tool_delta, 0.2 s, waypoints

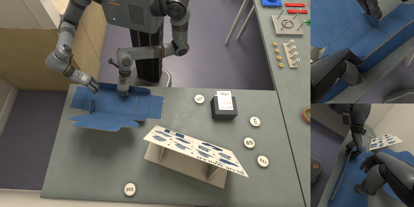R -363 916 523, 11 99 -6, 92 -12 -36, 48, tips 17 14 124, 26 79 125, 6 79 124, -16 80 121. L -199 1003 546, 2 98 17, 20 -17 97, 0, tips 17 -41 121, 24 -56 122, 6 -55 122, -13 -54 120. Base. Camera 1020, -1 91 41, 100 1 0

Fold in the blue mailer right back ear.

R520487498502503527500t500499500i500500500m500500500r500500500 L499500509499499500500t503480491i499509497m500503499r500502499 B500500500
